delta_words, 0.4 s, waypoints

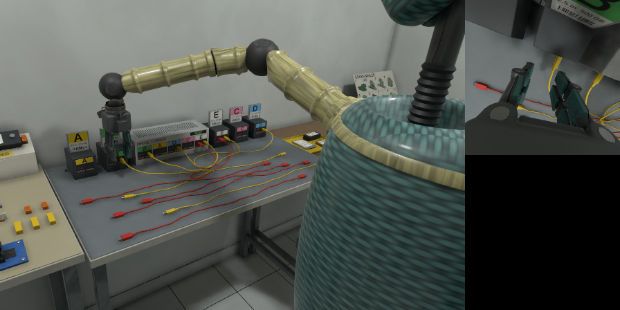R -360 506 1084, 0 100 1, 77 -1 64, 42. Base. Camera 598, 2 41 91, 100 -6 0

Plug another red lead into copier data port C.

R left 14 down 4 near 60 ccw 25 open 2 B500500500
